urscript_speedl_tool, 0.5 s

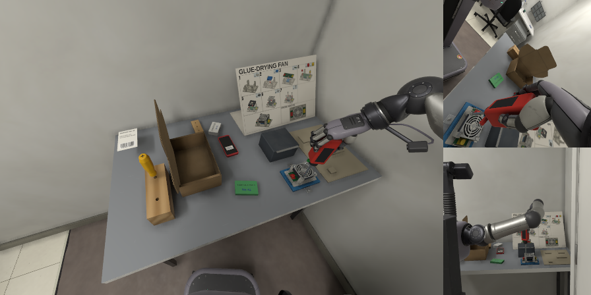R 289 357 303, 1 99 17, -100 1 2, 36, tips 18 14 105, 18 63 105, 3 62 105, -10 62 102. Base. Head 2 50. Camera 587, 0 76 65, 100 0 0

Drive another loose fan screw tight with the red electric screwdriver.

speedl(in_tool([0.000, -0.002, -0.001, -0.04, 0.00, -0.30]), a=5)
rq_move(192)
set_thumb([-0.012, -0.005, 0.003])
set_index([-0.001, -0.007, -0.003])
set_middle([0.000, 0.000, 0.000])
set_ring([0.000, -0.003, 0.000])
set_base([0.000, 0.000, 0.000])
set_head([0.00, 0.00])
